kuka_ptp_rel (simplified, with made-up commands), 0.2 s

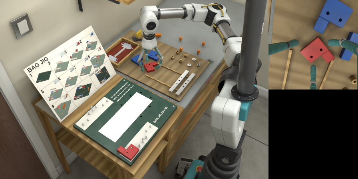R joints 107 56 -89 99 -88 96 -29, 560 -251 36, -1 -4 -100, -31 -95 4, 79, tips 0 -46 199, 40 23 200, -40 23 199. Torso joints 196. Base. Camera 56 705 1004, 36 -57 -73, -85 -53 -1

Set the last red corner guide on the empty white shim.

PTP_REL {A1 -0.92, A2 1.18, A3 0.25, A4 0.66, A5 -0.16, A6 -1.46, A7 -4.47}
GRIP(80.3)
